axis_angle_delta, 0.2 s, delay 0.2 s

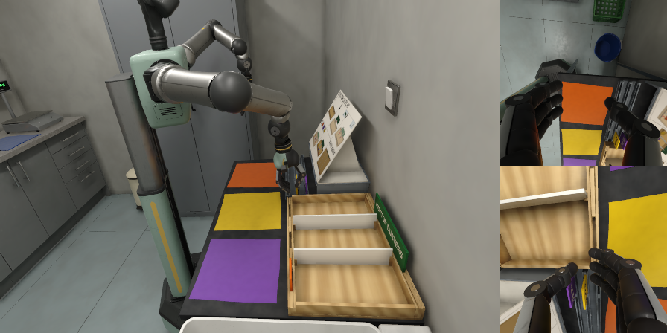R 456 -326 127, 14 -4 -99, -95 27 -15, 17, tips 0 -18 145, 23 17 147, 0 16 147, -23 16 147. L 401 233 271, 0 0 -100, 96 -27 0, 65, tips 0 42 145, 23 -40 147, 0 -40 147, -23 -40 147. Base. Camera 217 -1206 682, 9 89 -45, 98 -16 -11

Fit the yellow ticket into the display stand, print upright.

right position: 2.7 8.5 -0.2; rotation: -0.26 -0.97 -0.01 3.5; gripper: 1.7; thumb: 0.0 -0.1 0.0; index: 0.0 0.0 0.0; middle: 0.0 0.0 0.0; ring: 0.0 0.0 0.0
left position: 0.0 0.0 0.0; rotation: -1.00 0.08 -0.03 0.1; gripper: 6.4; thumb: 0.0 0.0 0.1; index: 0.0 0.1 0.0; middle: 0.0 0.1 0.0; ring: 0.0 0.1 0.0
base: 0.0 0.0 0.0
